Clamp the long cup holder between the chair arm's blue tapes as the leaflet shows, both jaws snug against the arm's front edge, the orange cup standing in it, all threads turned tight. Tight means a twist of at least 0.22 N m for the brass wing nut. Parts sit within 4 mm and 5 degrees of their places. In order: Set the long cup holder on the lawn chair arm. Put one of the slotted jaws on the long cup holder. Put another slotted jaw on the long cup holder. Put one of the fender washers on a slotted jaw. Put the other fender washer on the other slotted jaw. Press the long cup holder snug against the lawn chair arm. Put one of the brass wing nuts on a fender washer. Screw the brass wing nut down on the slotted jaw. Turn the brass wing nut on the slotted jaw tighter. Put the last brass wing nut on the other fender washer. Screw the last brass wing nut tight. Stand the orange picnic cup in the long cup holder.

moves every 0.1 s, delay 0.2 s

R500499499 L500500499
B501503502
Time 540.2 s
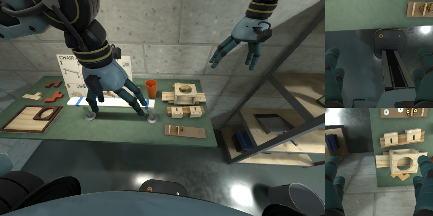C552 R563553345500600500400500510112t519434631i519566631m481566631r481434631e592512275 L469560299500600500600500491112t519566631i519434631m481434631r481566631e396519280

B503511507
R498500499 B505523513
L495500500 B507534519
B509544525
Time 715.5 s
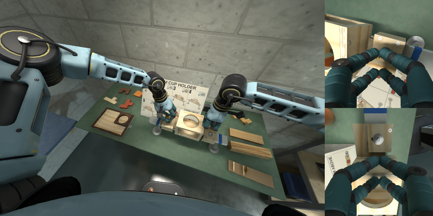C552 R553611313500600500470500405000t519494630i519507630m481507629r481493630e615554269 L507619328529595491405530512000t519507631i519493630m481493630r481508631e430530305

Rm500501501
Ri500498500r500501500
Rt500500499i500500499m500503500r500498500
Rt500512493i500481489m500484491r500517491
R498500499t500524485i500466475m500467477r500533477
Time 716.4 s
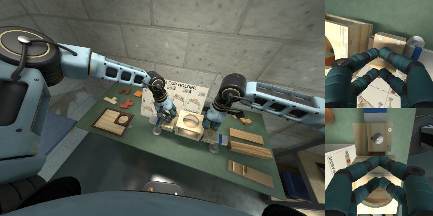C552 R552611313500600500470500405000t519496629i519505630m481506628r481496628e615554269 L507619329529595491405530512000t519507631i519493630m481493630r481508631e430530305

Rt500499500i500498499m500503501r500497501
R499499499t500498500i500500499m500505501r500495501 L500500500500504501500
Ri500500499 L500501502501511502500
Rm500502501r500498501 L501502503502520503500
Rt500506498i500491496m500492497r500508497 L501502503503529504500
Rt500517490i500475483m500474485r500526485 L501501502504536505500
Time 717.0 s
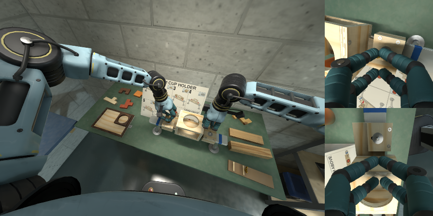C552 R552611313500600500470500405000t519493630i519507630m481510629r481492629e615554269 L508619329528595489406529517000t519507631i519493630m481493630r481508631e431531305

Rt500526481i500463467m500462470r500537469 L501501500504539506500
Rt500521484i500469473m500470477r500530476 L501500499505540505500
Rt500515490i500477482m500478485r500522484 L500500499506540504500
Rt500508495i500485490m500487492r500513492 L500500499507540503500
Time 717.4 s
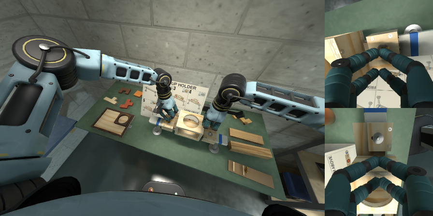C552 R552611313500600500470500405000t519495628i519505628m481506628r481496628e615554269 L508620330517597484419523554000t519507631i519493630m481493630r481508631e436535307

Rt500502499i500494496m500496497r500504497 L500501499507539503500
Rt500496502i500504502m500505502r500494502 L500500499508539502500e511497499
Rt500496502m500505502 L500500499508540501500
L499500499508540500500
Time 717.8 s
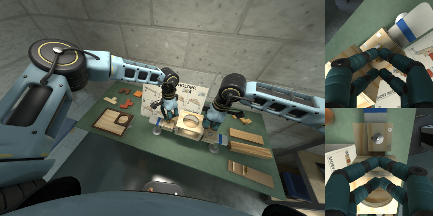C552 R552611313500600500470500405000t519494627i519505628m481506628r481495628e615554269 L508620330505599486454515588000t519507631i519493630m481493630r481508631e441536308

Rt500505498i500493496m500494497r500506497 L499500499507540499500
Rt500518490i500474483m500475484r500525484 L499501500506536499500
Rt500528481i500462467m500463469r500538469 L500502502505529499500
Rt500524483i500466471m500468473r500532473 L500502502504520499500
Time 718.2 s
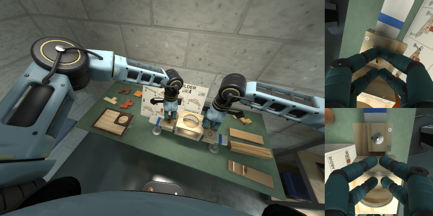C552 R552611313500600500470500405000t519491629i519507629m481510629r481491629e614554269 L508620330499600495502505600000t519507631i519493630m481493630r481508631e442535307

Rt500518489i500473480m500475482r500525482 L500501501
Rt500512493i500481487m500483489r500517489 L499500500501504499500
Rt500506497i500490494m500492495r500508495
Rt500500501i500499499m500501500r500499500
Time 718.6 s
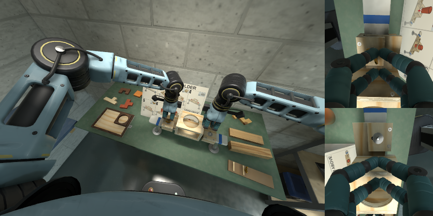C552 R552611313500600500470500405000t519495627i519504627m481505627r481496627e615554269 L508621331499600500530500595000t519507631i519493630m481493630r481508631e442536307

Rt500496502i500505502m500507502r500493502
hold
Rm500505502r500495502
Rt500512494i500482490m500483492r500517491 Lt500508500i500491501m500490501r500509500
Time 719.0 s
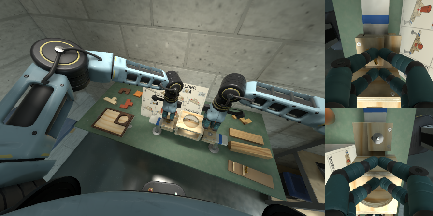C552 R552611313500600500470500405000t519492629i519506628m481508627r481493627e615554269 L508621331500600500531500595000t519507631i519493630m481493630r481508631e442536307

Rt500524484i500466474m500466476r500533476 Lt500518501i500481501m500481501r500519501
Rt500527480i500463466m500462468r500538468 Lt500530501i500474501m500474501r500526501
Ri500466468m500467471r500533471 Lt500538500i500466501m500467501r500533501
Rt499523483i500467469m500468472r500531472 Lt500538500i500457499m500457499r500543499
